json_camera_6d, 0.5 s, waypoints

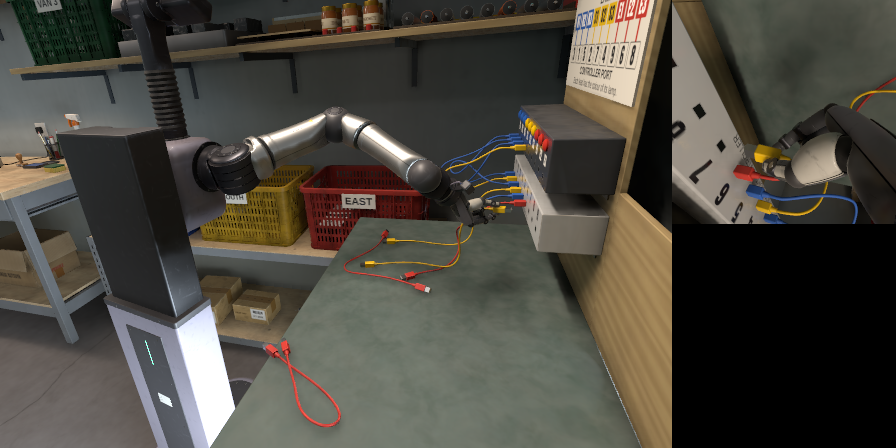R 366 -33 887, 97 -14 20, 4 90 43, 2, tips 12 29 105, 13 50 106, 6 37 53, -9 37 47. Base. Camera 521, -7 -92 -39
{"arm": {"position": [0.366, -0.033, 0.887], "rotation": [0.236, 0.414, -0.879, 0.039, 0.900, 0.434], "gripper": 0.002, "thumb": [0.012, 0.029, 0.105], "index": [0.013, 0.050, 0.106], "middle": [0.006, 0.037, 0.053], "ring": [-0.009, 0.037, 0.047]}, "base": [0.000, 0.000, 0.000]}

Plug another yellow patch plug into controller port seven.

{"arm": {"position": [0.383, -0.034, 0.887], "rotation": [0.235, 0.414, -0.880, 0.038, 0.900, 0.434], "gripper": 0.000, "thumb": [0.013, 0.034, 0.104], "index": [0.014, 0.044, 0.104], "middle": [0.005, 0.037, 0.057], "ring": [-0.009, 0.035, 0.052]}, "base": [0.000, 0.000, 0.000]}
